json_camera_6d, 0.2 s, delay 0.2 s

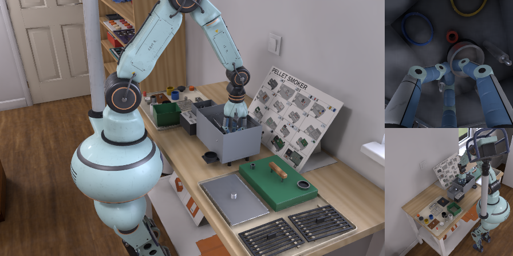R 168 23 1381, 1 87 50, -81 -29 51, 0, tips 0 -4 144, 9 5 146, -7 5 142. Base. Camera 786, -1 -87 -50
{"arm": {"position": [0.168, 0.023, 1.381], "rotation": [-0.587, 0.410, -0.698, -0.809, -0.287, 0.513], "gripper": 0.000, "thumb": [0.000, -0.004, 0.144], "index": [0.009, 0.005, 0.146], "middle": [-0.007, 0.005, 0.142]}, "base": [0.000, 0.000, 0.000]}

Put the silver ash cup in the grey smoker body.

{"arm": {"position": [0.170, 0.029, 1.391], "rotation": [-0.646, 0.388, -0.657, -0.763, -0.316, 0.564], "gripper": 0.000, "thumb": [0.000, 0.008, 0.137], "index": [-0.009, -0.009, 0.131], "middle": [0.004, -0.002, 0.135]}, "base": [0.000, 0.000, 0.000]}
